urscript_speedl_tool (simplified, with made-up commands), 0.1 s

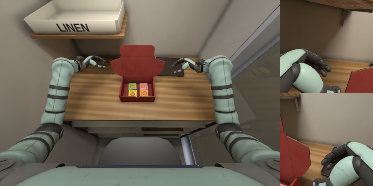R 200 392 417, -73 68 2, 2 -1 100, 30, tips 13 18 105, 18 61 105, 3 61 105. L -217 390 456, 79 57 21, 25 0 -97, 32, tips 13 -17 104, 18 -61 105, 3 -61 105. Base. Head 0 52. Camera 1389, 0 84 54, 100 0 0

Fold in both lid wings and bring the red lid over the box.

right: speedl(in_tool([0.036, 0.088, 0.032, -0.46, 0.34, 0.39]), a=5)
right: rq_move(153)
right: set_thumb([0.000, 0.000, 0.000])
right: set_index([0.000, 0.000, 0.000])
right: set_middle([0.000, 0.000, 0.000])
left: speedl(in_tool([0.000, 0.000, 0.000, 0.00, 0.00, 0.00]), a=5)
left: rq_move(154)
left: set_thumb([0.000, 0.000, 0.000])
left: set_index([0.000, 0.000, 0.000])
left: set_middle([0.000, 0.000, 0.000])
set_base([0.000, 0.000, 0.00])
set_head([0.00, 0.00])
